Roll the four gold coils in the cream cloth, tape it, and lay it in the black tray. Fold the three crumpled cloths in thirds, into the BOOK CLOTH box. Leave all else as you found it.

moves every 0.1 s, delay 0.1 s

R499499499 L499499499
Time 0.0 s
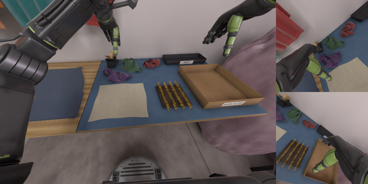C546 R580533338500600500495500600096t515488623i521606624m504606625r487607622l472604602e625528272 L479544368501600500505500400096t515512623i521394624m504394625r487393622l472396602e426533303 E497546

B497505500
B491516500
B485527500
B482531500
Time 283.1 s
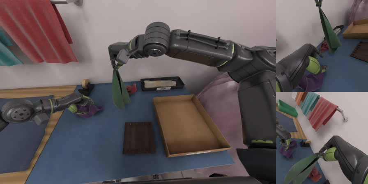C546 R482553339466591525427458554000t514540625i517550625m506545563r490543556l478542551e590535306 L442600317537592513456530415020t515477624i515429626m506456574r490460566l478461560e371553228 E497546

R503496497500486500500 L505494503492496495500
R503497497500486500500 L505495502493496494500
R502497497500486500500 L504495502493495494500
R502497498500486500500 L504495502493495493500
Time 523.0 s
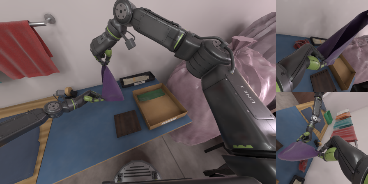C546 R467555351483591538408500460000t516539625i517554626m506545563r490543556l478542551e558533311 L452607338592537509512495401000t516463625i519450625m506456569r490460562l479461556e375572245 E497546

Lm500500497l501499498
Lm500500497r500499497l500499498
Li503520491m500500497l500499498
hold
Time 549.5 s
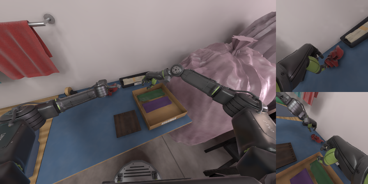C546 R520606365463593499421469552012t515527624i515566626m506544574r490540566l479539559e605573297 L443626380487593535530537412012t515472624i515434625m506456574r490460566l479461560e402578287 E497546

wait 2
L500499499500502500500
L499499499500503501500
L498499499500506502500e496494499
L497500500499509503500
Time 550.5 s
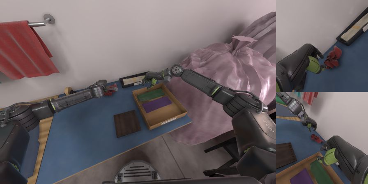C546 R521607365463593499421469552012t515527624i515566626m506544574r490540566l479539559e605573296 L442628381488592536511537408012t515472624i515434625m506456574r490460566l479461560e399575285 E497546

L496506502500515505500
L496506502501515505500
L496506502501515505500
L497506503501514505500
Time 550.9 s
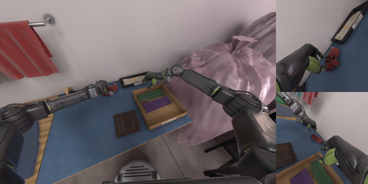C546 R521607365463593499421469552012t515527624i515566626m506544574r490540566l479539559e605573296 L440631382489591539487537408012t515472624i515434625m506456574r490460566l479461560e396574283 E497546

L497507504501514505500
L497508504501515505500
L498508504501515506500
L498509504502515505500
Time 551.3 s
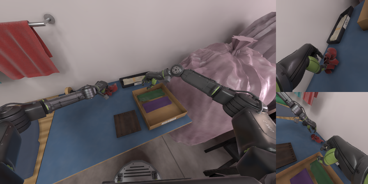C546 R521607365463593499421469552012t515527624i515566626m506544574r490540566l479539559e605573297 L439634384490590542465537414012t515472624i515434625m506456574r490460566l479461560e396573283 E497546

L498509505502515505500
L497511505502514505500
L498512506503514504500
L497514505504514504500
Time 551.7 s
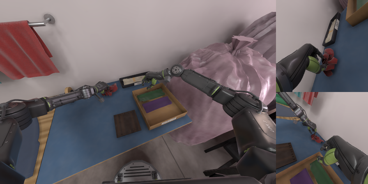C546 R521607365463593499421469552012t515527624i515566626m506544574r490540566l479539559e605573297 L438639387493588547444535425012t515472624i515434625m506456574r490460566l479461560e398571286 E497546

L498512504503512504500
L499509504503510503500
L499505503502507502500
L499503501501504501500
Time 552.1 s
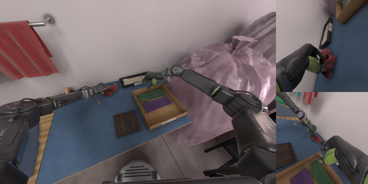C546 R521607365463593499421469552012t515527624i515566626m506544574r490540566l479539559e605573296 L437644390497586552429535439012t515472624i515434625m506456574r490460566l479461560e402573289 E497546

hold
hold
L500499498
hold
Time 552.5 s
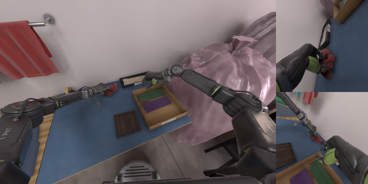C546 R521607365463593499421469552012t515527624i515566626m506544574r490540566l479539559e605573296 L437646391498585553427535442012t515472624i515434625m506456574r490460566l479461560e403574289 E497546

hold
L500498499500499500500
L501497499500497499500
L502495498500495498500
L503494497499492497500
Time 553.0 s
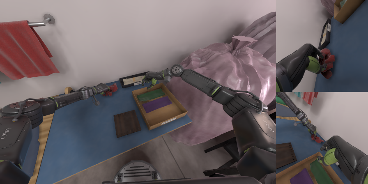C546 R521607365463593499421469552012t515527624i515566626m506544574r490540566l479539559e605573296 L437645391498585552428535440012t515472624i515434625m506456574r490460566l479461560e403574289 E497546

L504493496499489496500
L504491496499487495500
L505491496499485494500
L506490496500484493500e498516491
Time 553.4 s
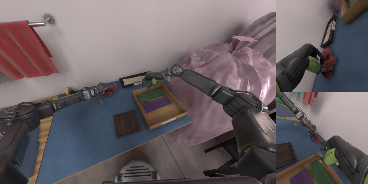C546 R521607365463593499421469552012t515527624i515566626m506544574r490540566l479539559e605573296 L438643390495586550440538429012t515472624i515434625m506456574r490460566l479461560e400576286 E497546

L506490496500483494500e501518492
L506489497501483494500e503519492
L506491497501483494500
L505492498501483493500
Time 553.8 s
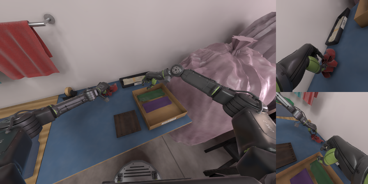C546 R521607365463593499421469552012t515527624i515566626m506544574r490540566l479539559e605573297 L440639388491587548464542417012t515472624i515434625m506456574r490460566l479461560e399584281 E497546

L505493498502483493500
L505494499503484494500
L505495500503484495500
L504496500503484495500
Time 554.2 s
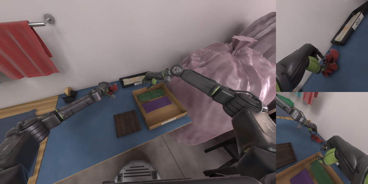C546 R521607365463593499421469552012t515527624i515566626m506544574r490540566l479539559e605573297 L442636388488587548490547412012t515472624i515434625m506456574r490460566l479461560e403591280 E497546

L505496500504483495500
L505496501504483496500e520510507
L506496501504483496500e522508509
L505496501505483497500
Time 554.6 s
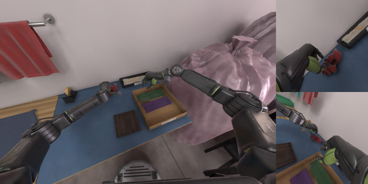C546 R521607365463593499421469552012t515527624i515566626m506544574r490540566l479539559e605573297 L443635389483586549516551416012t515472624i515434625m506456574r490460566l479461560e410597282 E497546

L505497501505483498500
L506496501505482498500
L506496501506482498500
L506497501506482499500
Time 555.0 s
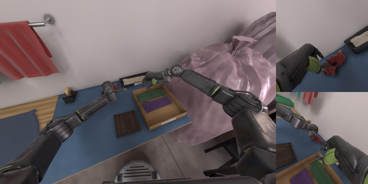C546 R520607365463593499421469552012t515527624i515566626m506544574r490540566l479539559e605573296 L445634389474583549539556427012t515472624i515434625m506456574r490460566l479461560e421601285 E497546

L505498501506482499500
L505497502506483499500
L505498502506484500500
L504498501506485500500
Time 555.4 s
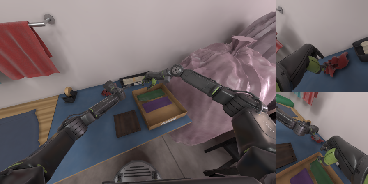C546 R520607365463593499421469552012t515527624i515566626m506544574r490540566l479539559e605573296 L447633390463580548558560445012t515472624i515434625m506456574r490460566l479461560e435602290 E497546

L503498501505488500500
L502498500504491500500
L501499499503494500500
L501499499501496500500
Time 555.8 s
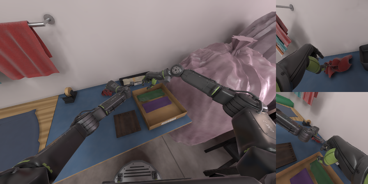C547 R520607365463593499421469552012t515527624i515566626m506544574r490540566l479539559e605573296 L448633391454576546566564461012t515472624i515434625m506456574r490460566l479461560e447600293 E497546

L500499499
hold
hold
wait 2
L498498499
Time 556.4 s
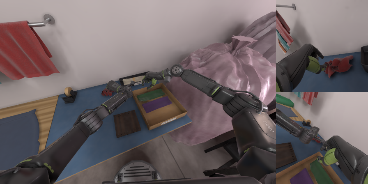C546 R520607365463593499421469552012t515527624i515566626m506544574r490540566l479539559e605573296 L449633391452576545568564464012t515472624i515434625m506456574r490460566l479461560e451598294 E497546

hold
L498499498501500500500
hold
hold
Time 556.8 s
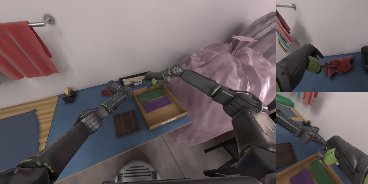C546 R520607365463593499421469552012t515527624i515566626m506544574r490540566l479539559e605573296 L448633391452575545568564464012t515472624i515434625m506456574r490460566l479461560e450599294 E497546

hold
L499500499
Re499501502 L499503499e501501503
R499498499e500503502 L500506499e500506503
Re500507502 L499510498e501511502
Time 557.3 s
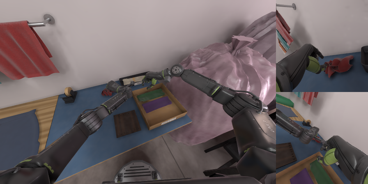C546 R520606365463593499421469552012t515527624i515566626m506544574r490540566l479539559e605572296 L448633391452575545568564464012t515472624i515434625m506456574r490460566l479461560e450598294 E497546

R499497498e499508502 L499513498e502514501
Re499510503 L499516499e502516501
Re499511503 L499517499e502518501
Re499511503 L499517499e502518501
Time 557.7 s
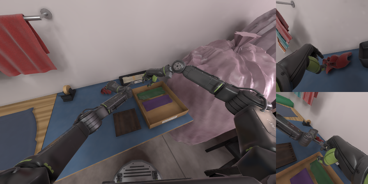C546 R520600365463593499421469552012t515527624i515566626m506544574r490540566l479539559e605569297 L448633391452575545568564464012t515472624i515434625m506456574r490460566l479461560e450598294 E497546

Re499510503 L499516499e502517501
Re498509503 L499515499e502515501
R499499499e498508502 L499511499e502512501
R499499499e498505502 L499507499e502508501
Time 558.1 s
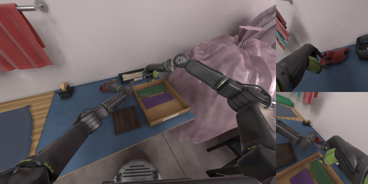C546 R521592365463593499421469552012t515527624i515566626m506544574r490540566l479539559e605565298 L448633391452575545568564464012t515472624i515434625m506456574r490460566l479461560e450598295 E497546

L499504498e502505501
hold
hold
hold
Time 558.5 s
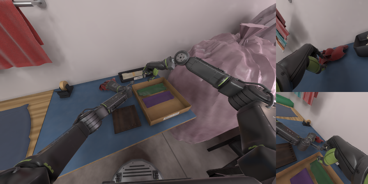C546 R520589365463593499421469552012t515527624i515566626m506544574r490540566l479539559e605564298 L448633391452575545568564464012t515472624i515434625m506456574r490460566l479461560e450598295 E497546

hold
L499501499
R499499499 L499503499
L498504499499500500500
L497503498
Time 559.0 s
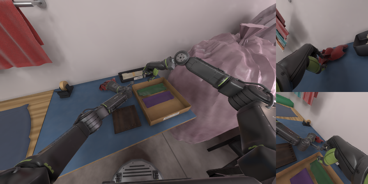C546 R520589365463593499421469552012t515527624i515566626m506544574r490540566l479539559e605564298 L448634391452575545568564464012t515472624i515434625m506456574r490460566l479461560e450598294 E497546

L496502499
L494502499
L493501499
L493499499
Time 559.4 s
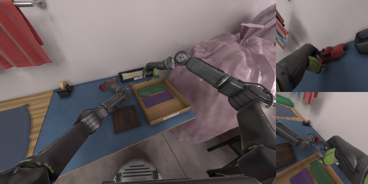C546 R520589365463593499421469552012t515527624i515566626m506544574r490540566l479539559e605564298 L446636391452576545568564464012t515472624i515434625m506456574r490460566l479461560e450598294 E497546

L494499499
L494499499
L493499499
L495499499
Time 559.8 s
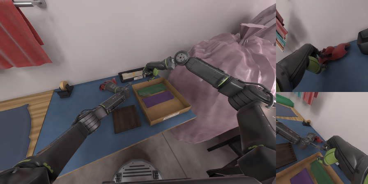C546 R520589365463593499421469552012t515527624i515566626m506544574r490540566l479539559e605564298 L444635392452576545568564464012t515472624i515434625m506456574r490460566l479461560e448599294 E497546

hold
L499499499
hold
Lt500498500i500502500
L499498499t500496500i500505500
L498498499501500500500t500496500i500505500
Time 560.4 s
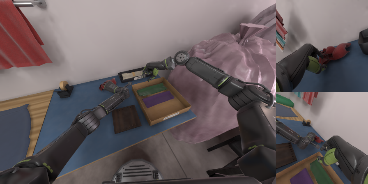C546 R520589365463593499421469552012t515527624i515566626m506544574r490540566l479539559e605564298 L443636392452576545568564464012t515472624i515435626m506456574r490460566l479461560e448599294 E497546

L497498499t500496500i500505500
L497499499t500496500i501506500
Li501506500
Lt500496500i501506500
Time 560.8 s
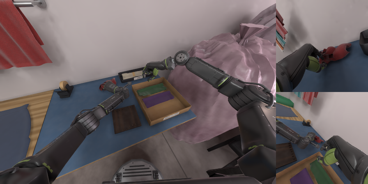C546 R520589365463593499421469552012t515527624i515566626m506544574r490540566l479539559e605564298 L443635392452575545568564464003t515467624i516441626m506456574r490460566l479461560e447599294 E497546

Lt500496500i501506500
Lt500496500i501506499
Lt500496500i501506498
Lt500495500
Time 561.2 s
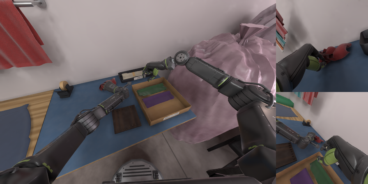C546 R520589365463593499421469552012t515527624i515566626m506544574r490540566l479539559e605564298 L442635392452575545568564464000t515463624i517448626m506456574r490460566l479461560e447599294 E497546

hold
Lt500493500i500504499
Lt500494499i500501500
Lt501489496i501508497m500500499r500500499l500500499
Lt502483493i503517494m500500497r500500497l501500497
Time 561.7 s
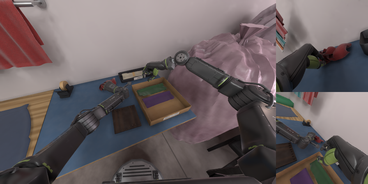C546 R520589365463593499421469552012t515527624i515566626m506544574r490540566l479539559e605564298 L442635392452575545568564464000t515461626i516446626m506456574r490460566l479461560e447599294 E497546

Lt502479492i503520492
Lm500500497r500500497l501499497
Lm500500497r500500497l501500497
Lm500500497
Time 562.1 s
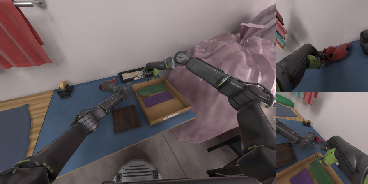C546 R520589365463593499421469552012t515527624i515566626m506544574r490540566l479539559e605564298 L443635392452575545568564464000t516459625i519448626m506456571r490460562l479461556e447599294 E497546

R499496499 L499495499m500500497r500500497l500500498
R499488499e498491501 L499488499m500500497l500500498e500490501
R499479499e499482501 L499480498m500500497r500499497l500500498e500482501
R499473499e499477501 L499473498m500500497l500499498e499477501
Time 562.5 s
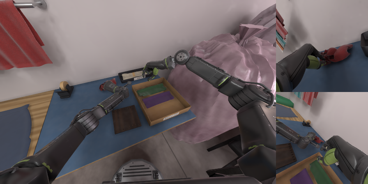C547 R520588365463593499421469552012t515527624i515566626m506544574r490540566l479539559e605565298 L442634392452575545568564464000t516459625i519448626m506456567r490460559l479461554e446600294 E497546

R499477498e499479501 L499476498m500500497e500478500
R499478498e498480501 L500477499r499499499e502478501
R500480499e498481501 L500480499m500499498l500499499e503479501
R500481499e498482501 L499481499r499499499e503480500
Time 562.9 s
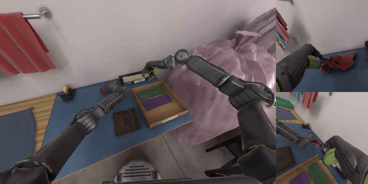C546 R520587365463593499421469552012t515527624i515566626m506544574r490540566l479539559e605564298 L443633392452575545568564464000t516459625i519448626m506456564r490459557l479460552e446600294 E497546

R499486499e498484500 L499486499r500499499l500499499e505481500
Le505488500
Lr500499499
hold
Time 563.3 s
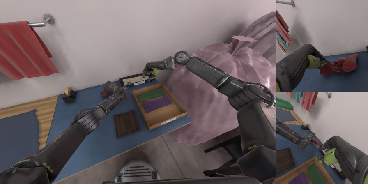C546 R520589365463593499421469552012t515527624i515566626m506544574r490540566l479539559e605564298 L442635392452575545568564464000t516459625i519448626m506455563r490458556l478459551e447599294 E497546

hold
hold
L499496498500501500500
L499494498
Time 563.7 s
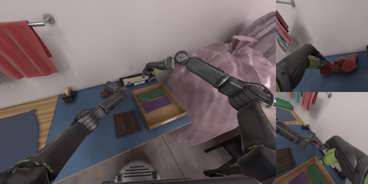C546 R520589365463593499421469552012t515527624i515566626m506544574r490540566l479539559e605564298 L443635392452575545567564464000t516459625i519448626m506455563r490457556l478459551e447599294 E497546

R500499498498500500500 L498492498498502499500
R500500498497500501500 L498488498498503498500
R499501498497500501500 L496483498497504498500
R499501497496500501500 L497480498496505497500
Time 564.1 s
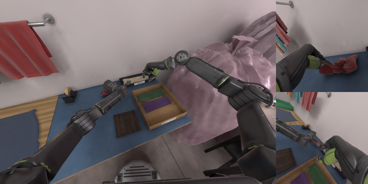C547 R521589365462593496421470553012t515527624i515566626m506544574r490540566l479539559e605564298 L442631391455577545567562460000t516459625i519448626m506455563r490457556l478459551e442599293 E497546

R500501497495500502500 L496476498496506497500
R501502497494500502500 L496473497495507496500
R501503497493501502500 L496470497494508496500
R501503496493501502500 L496468496494509496500e478488501
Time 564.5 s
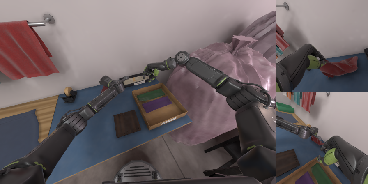C546 R521590364460591489422472556012t515527624i515566626m506544574r490540566l479539559e605565298 L441621391464583543566556449000t516459625i519448626m506455563r490457556l478459551e433598292 E497546

R501504496493501502500 L496467496494510497500
R501503497493501503500 L497467496493510497500
R501504497492501503500 L498470496493510497500
R501504497492501503500 L497470495494510497500
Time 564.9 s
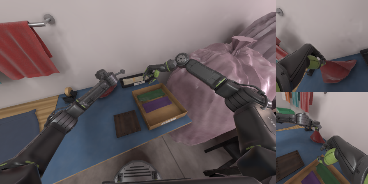C546 R522593362456587480424475560012t515527624i515566626m506544574r490540566l479539559e604567298 L441608389474588539560547435000t515459625i519448626m506455563r490457556l478459551e424594292 E497546

R500504497493501503500 L498471495494511498500
R501503497493501503500 L499472494494512498500
R501504497492501503500 L499472493495512498500
R501504497492501503500 L500472492494512499500e487484502
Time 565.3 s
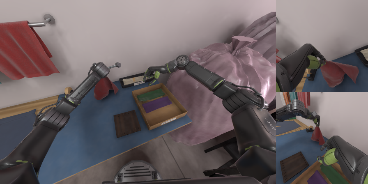C547 R522595361451582471426479564012t515527624i515566626m506544574r490540566l479539559e603569298 L440597387483592535548539422000t515459625i519448626m506455563r490457556l478459551e418589292 E497546

R500504497493501504500 L501474492494512499500e488483502
R501504498493501504500 L500474491494512499500
R501504498493501503500 L501474489494513499500
R500504498493501503500 L502475488494513499500
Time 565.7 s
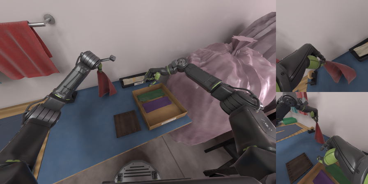C546 R522597361447576463428482567012t515527624i515566626m506544574r490540566l479539559e602572299 L441586383490595529533531411000t514459625i519448626m506455563r490457556l478459551e412582292 E497546

R499504497493502504500 L502476488495513499500
R498504497493502504500 L502478488495513500500
R498504496493502504500 L503479487495513500500
R497504496493501504500 L504480487495514501500
